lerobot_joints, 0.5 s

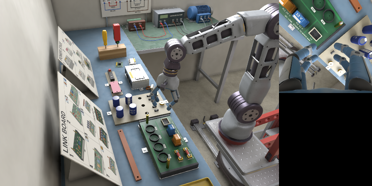R joints 12 -3 115 7 60 24, 728 -63 92, 15 7 -99, 77 -63 7, 46, tips 18 -31 147, 18 31 147, -18 31 146, -18 -31 147. Torso joints 148. Base. Camera 1037 591 715, -23 -75 -62, -96 29 0
{"j1.pos": 12.3, "j2.pos": -2.8, "j3.pos": 114.9, "j4.pos": 6.9, "j5.pos": 60.4, "j6.pos": 23.8, "grip.pos": 36, "thumb_x.pos": 18.4, "thumb_y.pos": -30.9, "thumb_z.pos": 146.6, "index_x.pos": 18.4, "index_y.pos": 30.8, "index_z.pos": 146.6, "middle_x.pos": -18.4, "middle_y.pos": 30.9, "middle_z.pos": 146.5, "ring_x.pos": -18.4, "ring_y.pos": -30.8, "ring_z.pos": 146.5, "t1.pos": 148.2, "forward.pos": 0.0, "left.pos": 0.0, "turn_left.pos": 0.0}

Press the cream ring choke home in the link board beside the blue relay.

{"j1.pos": 25.0, "j2.pos": 6.6, "j3.pos": 105.2, "j4.pos": 5.1, "j5.pos": 75.1, "j6.pos": -29.8, "grip.pos": 35, "thumb_x.pos": 18.4, "thumb_y.pos": -30.5, "thumb_z.pos": 146.6, "index_x.pos": 18.4, "index_y.pos": 30.4, "index_z.pos": 146.7, "middle_x.pos": -18.4, "middle_y.pos": 30.6, "middle_z.pos": 146.5, "ring_x.pos": -18.4, "ring_y.pos": -30.7, "ring_z.pos": 146.6, "t1.pos": 148.2, "forward.pos": 0.0, "left.pos": 0.0, "turn_left.pos": 0.0}
